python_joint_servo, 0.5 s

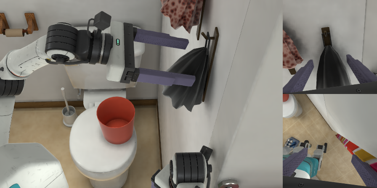R joints -8 139 50 99 147 -107 45, 304 -242 854, 0 0 -100, 0 -100 0, 128. L joints 147 11 -77 58 -75 64 -156, 466 -92 1175, 70 -67 -26, -69 -72 0, 96. Torso joints 405. Camera 10 -395 1755, 45 42 -79, 69 -73 0
right.servo_j([-0.132, 2.429, 0.868, 1.729, 2.568, -1.860, 0.780])
right.gripper.move(0.128)
left.servo_j([2.563, 0.187, -1.337, 1.008, -1.301, 1.116, -2.720])
left.gripper.move(0.096)
torso.move(0.405)

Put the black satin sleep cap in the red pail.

left.servo_j([2.538, 0.098, -1.341, 0.888, -1.312, 1.086, -2.764])
left.gripper.move(0.088)
